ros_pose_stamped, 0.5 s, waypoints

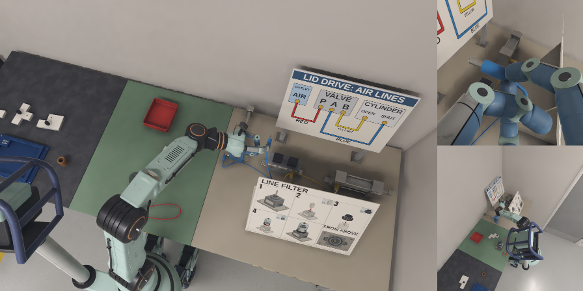R 470 -338 334, 26 -93 -27, -95 -19 -25, 15, tips 0 29 101, 8 -1 140, -10 3 143. Base. Camera 1 -309 1408, 37 11 -92, 28 -96 0
pose: {position: {x: 0.4696, y: -0.3384, z: 0.3338}, orientation: {x: 0.567, y: -0.562, z: 0.524, w: 0.298}}
gripper: {position: 0.0152}
thumb: {thumb_x: 0.0000, thumb_y: 0.0285, thumb_z: 0.1013}
index: {index_x: 0.0076, index_y: -0.0009, index_z: 0.1405}
middle: {middle_x: -0.0100, middle_y: 0.0034, middle_z: 0.1432}
base: {forward: 0.0000, left: 0.0000, turn_left: 0.000}

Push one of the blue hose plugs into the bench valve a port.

pose: {position: {x: 0.4553, y: -0.3339, z: 0.2067}, orientation: {x: 0.563, y: -0.563, z: 0.480, w: 0.367}}
gripper: {position: 0.0139}
thumb: {thumb_x: 0.0000, thumb_y: 0.0284, thumb_z: 0.1014}
index: {index_x: -0.0085, index_y: -0.0019, index_z: 0.1311}
middle: {middle_x: 0.0074, middle_y: -0.0004, middle_z: 0.1335}
base: {forward: 0.0001, left: 0.0001, turn_left: 0.000}
